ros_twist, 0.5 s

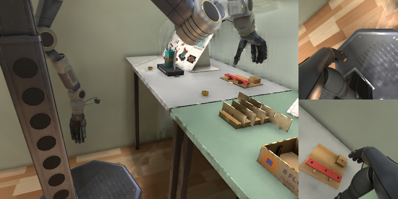R 682 -257 911, 0 -1 -100, 99 -16 0, 96, tips 15 -13 123, 21 106 124, 4 106 125, -13 107 122, -28 104 102. L 42 153 495, -16 -71 -69, 2 -70 72, 96, tips 15 12 123, 21 -106 124, 4 -106 125, -13 -107 122, -28 -104 102. Base. Camera -111 -699 1109, 50 75 -43, 84 -55 1

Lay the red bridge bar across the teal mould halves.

right_twist: {linear: {x: 0.016, y: -0.035, z: -0.090}, angular: {x: 0.00, y: 0.00, z: 0.02}}
right_gripper: {position: 0.096}
right_thumb: {thumb_x: 0.000, thumb_y: 0.000, thumb_z: 0.000}
right_index: {index_x: 0.000, index_y: 0.000, index_z: 0.000}
right_middle: {middle_x: 0.000, middle_y: 0.000, middle_z: 0.000}
right_ring: {ring_x: 0.000, ring_y: 0.000, ring_z: 0.000}
right_little: {little_x: 0.000, little_y: 0.000, little_z: 0.000}
left_twist: {linear: {x: 0.000, y: -0.001, z: 0.000}, angular: {x: 0.00, y: 0.00, z: 0.00}}
left_gripper: {position: 0.096}
left_thumb: {thumb_x: 0.000, thumb_y: 0.000, thumb_z: 0.000}
left_index: {index_x: 0.000, index_y: 0.000, index_z: 0.000}
left_middle: {middle_x: 0.000, middle_y: 0.000, middle_z: 0.000}
left_ring: {ring_x: 0.000, ring_y: 0.000, ring_z: 0.000}
left_little: {little_x: 0.000, little_y: 0.000, little_z: 0.000}
cmd_vel: {linear: {x: 0.000, y: 0.000}, angular: {z: 0.000}}
